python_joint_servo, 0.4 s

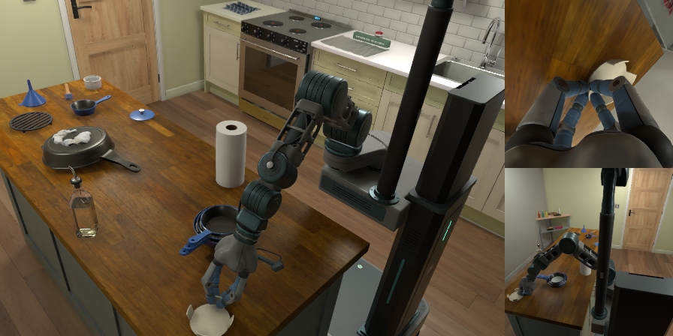R joints -73 -26 44 93 4 13 22, 42 713 23, -1 50 -87, 26 84 47, 10, tips 0 -13 158, 16 0 158, 0 16 158, -13 0 158. Torso joints 565. Base. Camera -425 1122 818, 57 -60 -56, -70 -71 5
arm.servo_j([-1.280, -0.447, 0.768, 1.628, 0.065, 0.230, 0.387])
arm.gripper.move(0.010)
arm.move_thumb(0.000, -0.013, 0.158)
arm.move_index(0.016, 0.000, 0.158)
arm.move_middle(0.000, 0.016, 0.158)
arm.move_ring(-0.013, 0.000, 0.158)
torso.move(0.565)
base.move(0.000, 0.000, 0.000)

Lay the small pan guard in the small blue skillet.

arm.servo_j([-1.274, -0.457, 0.730, 1.658, 0.068, 0.237, 0.389])
arm.gripper.move(0.000)
arm.move_thumb(0.000, 0.002, 0.149)
arm.move_index(-0.010, 0.000, 0.144)
arm.move_middle(0.000, -0.008, 0.144)
arm.move_ring(0.012, 0.000, 0.144)
